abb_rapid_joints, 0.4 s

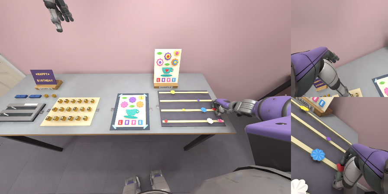R joints 42 83 -83 79 36 -4 61, 335 -553 7, 0 0 -100, 98 -19 0, 14, tips 17 27 107, 17 68 108, 6 44 74, -10 40 66. L joints 100 34 -49 85 58 -103 36, 552 182 492, 0 0 -100, -100 0 0, 96, tips 15 12 123, 21 -106 124, 4 -106 125, -13 -107 122. Torso joints 532. Base. Head -11 52. Camera 87 -15 595, 61 -12 -78, -20 -98 0
T_ROB_R: MoveAbsJ [41.6,82.9,-83.5,79.2,36.3,-3.8,61.4], vmax, fine, tool0;
T_ROB_R: g_MoveTo 13.9;
T_ROB_R: Set_thumb [17.1,26.7,106.7];
T_ROB_R: Set_index [17.4,67.6,107.7];
T_ROB_R: Set_middle [6.1,43.6,74.2];
T_ROB_R: Set_ring [-10.0,40.3,65.9];
T_ROB_L: MoveAbsJ [99.5,33.5,-49.3,84.7,57.8,-102.9,36.5], vmax, fine, tool0;
T_ROB_L: g_MoveTo 96.0;
T_ROB_L: Set_thumb [15.1,12.0,123.1];
T_ROB_L: Set_index [21.1,-105.7,124.2];
T_ROB_L: Set_middle [4.0,-106.2,125.3];
T_ROB_L: Set_ring [-12.5,-106.9,121.5];
Set_torso [532.1];
Set_base [0.0,0.0,0.0];
Set_head [-11.4,51.5];

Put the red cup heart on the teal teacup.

T_ROB_R: MoveAbsJ [41.4,83.0,-83.2,79.3,36.1,-3.8,61.5], vmax, fine, tool0;
T_ROB_R: g_MoveTo 11.7;
T_ROB_R: Set_thumb [17.2,26.0,106.0];
T_ROB_R: Set_index [18.3,61.2,106.5];
T_ROB_R: Set_middle [6.2,43.5,72.1];
T_ROB_R: Set_ring [-10.0,40.3,63.9];
T_ROB_L: MoveAbsJ [99.5,33.6,-49.3,84.8,57.8,-102.9,36.5], vmax, fine, tool0;
